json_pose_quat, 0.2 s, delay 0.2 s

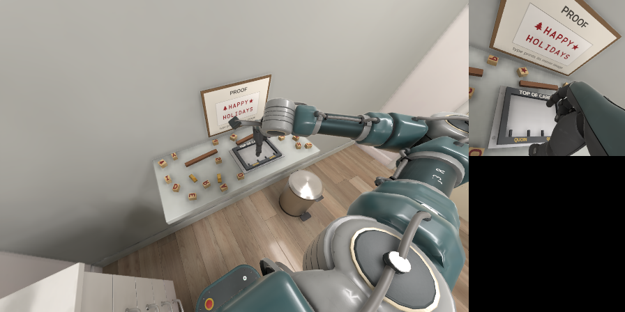R 434 -314 966, 0 1 -100, 89 -46 0, 45, tips 15 5 125, 15 87 125, 6 43 74, -10 40 66, -21 39 60. Camera 119 -43 1385, 56 -31 -77, -49 -87 0
{"arm": {"position": [0.434, -0.314, 0.966], "rotation": [0.003, -0.855, -0.518, -0.004], "gripper": 0.045, "thumb": [0.015, 0.005, 0.125], "index": [0.015, 0.087, 0.125], "middle": [0.006, 0.043, 0.074], "ring": [-0.010, 0.040, 0.066], "little": [-0.021, 0.039, 0.060]}}

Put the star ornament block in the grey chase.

{"arm": {"position": [0.476, -0.312, 0.960], "rotation": [0.009, -0.896, -0.443, -0.023], "gripper": 0.021, "thumb": [0.015, 0.022, 0.125], "index": [0.015, 0.072, 0.125], "middle": [0.006, 0.043, 0.075]}}
